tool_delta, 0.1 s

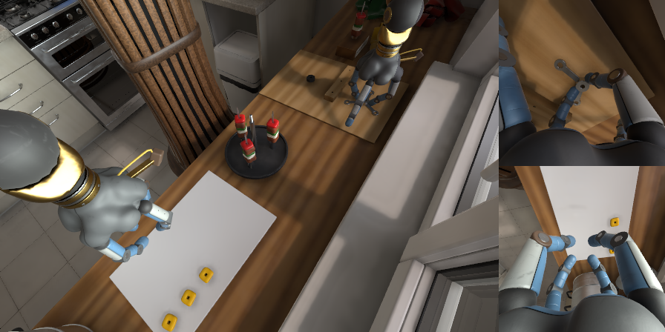R -270 448 135, 0 100 0, -3 0 -100, 42, tips 0 -31 179, 30 0 179, 0 31 179, -31 0 179. L 346 612 610, 0 100 0, 80 0 -60, 23, tips 0 21 178, 144 0 159, 0 -22 178, -143 0 159. Camera 637, -10 86 51, 99 11 0

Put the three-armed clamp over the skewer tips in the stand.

R500500500500500500499t500500500i500500500m500500500r500500500 L500500500500500500484t500490495i492500506m500515492r508500506
